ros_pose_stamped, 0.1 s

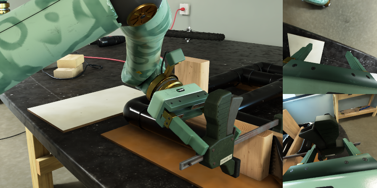R 545 -429 892, -2 -91 -41, -100 0 5, 83. L 484 327 944, 0 0 -100, 0 100 0, 110. Camera 102 -732 1141, 64 71 -31, 74 -67 -1
right_pose: {position: {x: 0.5454, y: -0.4291, z: 0.8915}, orientation: {x: 0.604, y: -0.584, z: 0.368, w: 0.398}}
right_gripper: {position: 0.0833}
left_pose: {position: {x: 0.4838, y: 0.3270, z: 0.9439}, orientation: {x: 0.000, y: -1.000, z: 0.000, w: 0.001}}
left_gripper: {position: 0.1100}

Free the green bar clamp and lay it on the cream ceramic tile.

right_pose: {position: {x: 0.5535, y: -0.4282, z: 0.9099}, orientation: {x: 0.602, y: -0.587, z: 0.371, w: 0.395}}
right_gripper: {position: 0.0734}
left_pose: {position: {x: 0.4833, y: 0.3270, z: 0.9441}, orientation: {x: 0.000, y: -1.000, z: 0.000, w: 0.000}}
